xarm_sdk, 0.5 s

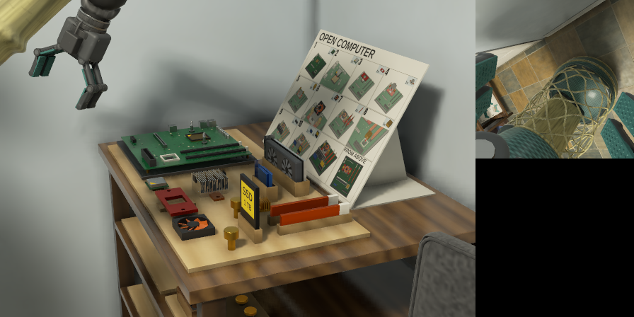R 557 64 199, -30 37 -88, 21 -87 -44, 112. Camera -215 -1078 544, 71 62 -35, 66 -76 -1
arm.set_servo_cartesian([557.2, 63.7, 198.5, -153.4, 10.3, 18.7])
arm.set_gripper_position(849)

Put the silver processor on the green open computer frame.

arm.set_servo_cartesian([592.4, -15.6, 205.6, -169.3, -1.4, 44.7])
